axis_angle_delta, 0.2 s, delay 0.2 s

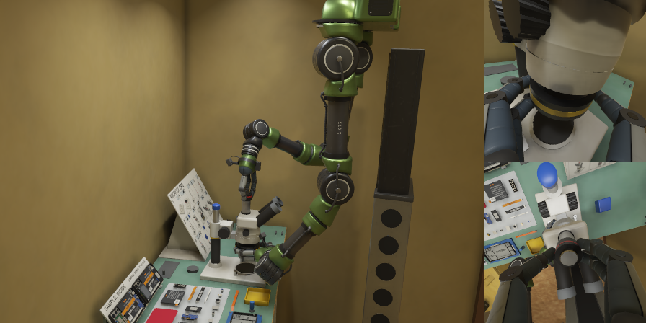R 379 82 1085, 4 -3 -100, -1 -100 3, 28, tips 0 -20 143, 12 25 146, -12 25 146. L 363 77 884, 77 -62 -16, -61 -79 10, 71, tips 0 46 145, 12 -53 146, -12 -32 145. Base. Camera -105 1579 1591, 31 -92 -23, -95 -32 3

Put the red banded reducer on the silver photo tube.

right position: 0.0 -0.2 0.2; rotation: -0.07 1.00 0.03 0.5; gripper: 1.3; thumb: 0.0 3.2 -1.7; index: 0.0 -3.0 -1.2; middle: 0.0 -3.0 -1.2
left position: 0.1 0.0 0.0; rotation: 0.97 -0.21 0.09 0.3; gripper: 5.6; thumb: 0.0 -1.3 -0.1; index: 0.0 2.3 -0.1; middle: 0.0 0.2 0.0
base: 0.0 0.0 0.0
